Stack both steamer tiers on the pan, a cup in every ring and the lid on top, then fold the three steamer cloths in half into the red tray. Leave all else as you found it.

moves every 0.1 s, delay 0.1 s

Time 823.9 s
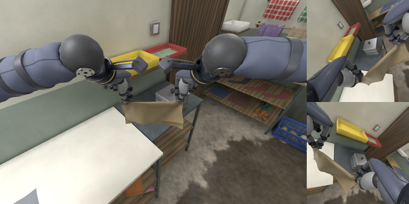C540 R524573338495600503485496599000t517548621i518559626m503546621r490543556l478542551e612528288 L480573338505600504484504401000t514460625i524451625m506448626r490457556l478458551e399547302 E500540

B500500418
B500500419
B500500421
B500500424
B500500427
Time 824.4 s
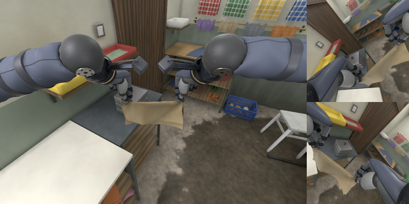C540 R524573338495600503485496599000t517548621i518560627m503545621r490543556l478542551e609528291 L480573338505600504484504401000t514460625i524451625m506448626r490457556l478458551e396547298 E500540

B500500431
B500500435
B500500440
B500500444
B500500449
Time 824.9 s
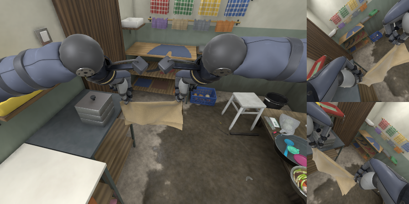C540 R524573338495600503485496599000t517548621i517560627m503545621r490543556l478542551e609528291 L480573338505600504484504401000t513460625i524451625m506448626r490457556l478458551e396547298 E500540

R499500500 B500500455
B500500461
B500500467
L498500499 B500500474
B500500480
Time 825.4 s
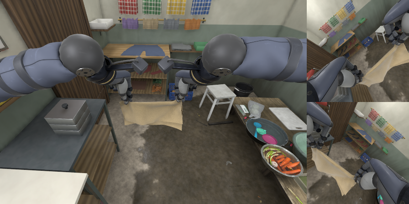C540 R524573338495600503485496599000t517548621i517560627m503545621r490543556l478542551e610528291 L480573338505600504484504401000t513460625i524451625m506448626r490457556l478458551e396547299 E500540

B500500487
R498499500 B500500493
hold
R499500500
L499500500
